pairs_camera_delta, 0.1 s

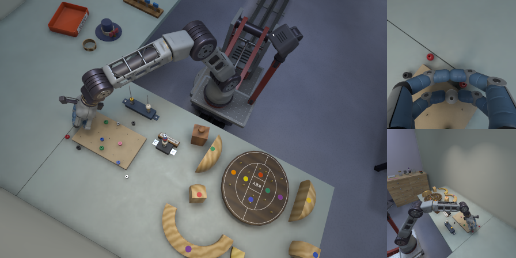R -446 -39 981, -56 41 72, -18 -91 39, 0, tips 18 -8 131, 18 4 131, -18 16 130, -18 -17 130. Base. Camera 1781, 12 -40 -91

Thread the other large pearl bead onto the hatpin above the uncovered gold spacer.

position x=+34 y=-26 z=-18 rotation rx=+0.7 ry=-1.0 rz=-3.6 grip=+1 thumb thumb_x=+0 thumb_y=+2 thumb_z=-1 index index_x=+0 index_y=-5 index_z=-2 middle middle_x=+0 middle_y=-4 middle_z=-1 ring ring_x=+0 ring_y=+3 ring_z=-2
